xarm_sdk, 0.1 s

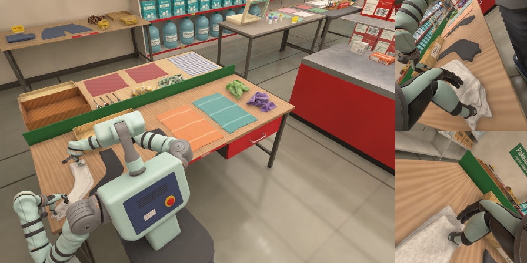R 654 143 786, 0 0 -100, 100 0 0, 32, tips 13 16 105, 17 61 105, 4 61 106. L 403 313 785, 0 0 -100, -48 88 0, 55, tips 12 -6 105, 18 -73 106, 3 -74 105. Base. Camera -524 226 1814, 59 -50 -64, -65 -76 0
right.set_servo_cartesian([654.1, 143.1, 786.1, -179.9, 0.1, 90.0])
right.set_gripper_position(341)
right.move_thumb(12.8, 16.0, 104.6)
right.move_index(17.4, 60.6, 105.4)
right.move_middle(3.8, 61.3, 105.7)
left.set_servo_cartesian([403.1, 312.5, 784.7, -180.0, 0.0, -151.1])
left.set_gripper_position(583)
left.move_thumb(12.2, -5.5, 104.7)
left.move_index(17.5, -73.1, 105.5)
left.move_middle(3.4, -73.7, 105.4)
base.move(0.0, 0.0, 0.0)

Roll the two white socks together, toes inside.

right.set_servo_cartesian([646.9, 132.8, 817.5, -179.9, 0.0, 90.0])
right.set_gripper_position(532)
right.move_thumb(12.9, 8.2, 104.6)
right.move_index(17.3, 70.5, 105.4)
right.move_middle(3.9, 70.5, 105.7)
left.set_servo_cartesian([402.1, 314.2, 801.5, -180.0, 0.0, -151.1])
left.move_thumb(12.2, -5.8, 104.7)
left.move_index(17.5, -73.0, 105.6)
left.move_middle(3.3, -74.2, 105.8)
base.move(0.2, 0.0, 0.0)
